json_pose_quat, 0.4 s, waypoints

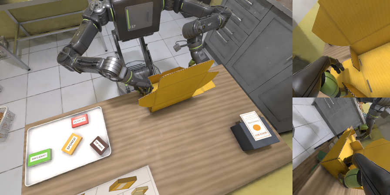R 534 -138 866, 33 -1 -95, -4 100 -3, 3, tips 16 47 122, 23 65 125, 6 65 123, -10 44 56, -22 42 51. L 525 157 879, 2 3 -100, -95 -30 -3, 44, tips 14 -17 125, 24 -75 125, 6 -75 125, -10 -40 66, -22 -39 59. Base. Camera 840 -239 1447, -43 17 -89, 35 94 1
{"right": {"position": [0.534, -0.138, 0.866], "rotation": [0.165, -0.022, 0.986, -0.009], "gripper": 0.003, "thumb": [0.016, 0.047, 0.122], "index": [0.023, 0.065, 0.125], "middle": [0.006, 0.065, 0.123], "ring": [-0.010, 0.044, 0.056], "little": [-0.022, 0.042, 0.051]}, "left": {"position": [0.525, 0.157, 0.879], "rotation": [0.018, -0.805, 0.592, -0.001], "gripper": 0.044, "thumb": [0.014, -0.017, 0.125], "index": [0.024, -0.075, 0.125], "middle": [0.006, -0.075, 0.125], "ring": [-0.010, -0.040, 0.066], "little": [-0.022, -0.039, 0.059]}, "base": [0.000, 0.000, 0.000]}

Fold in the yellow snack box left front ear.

{"right": {"position": [0.532, -0.140, 0.856], "rotation": [0.159, -0.024, 0.987, -0.016], "gripper": 0.000, "thumb": [0.021, 0.077, 0.104], "index": [0.021, 0.047, 0.119], "middle": [0.005, 0.054, 0.119]}, "left": {"position": [0.546, 0.095, 0.882], "rotation": [-0.027, -0.769, 0.638, 0.034], "gripper": 0.042, "thumb": [0.016, -0.019, 0.125], "middle": [0.006, -0.075, 0.126], "ring": [-0.010, -0.040, 0.067], "little": [-0.021, -0.039, 0.059]}}
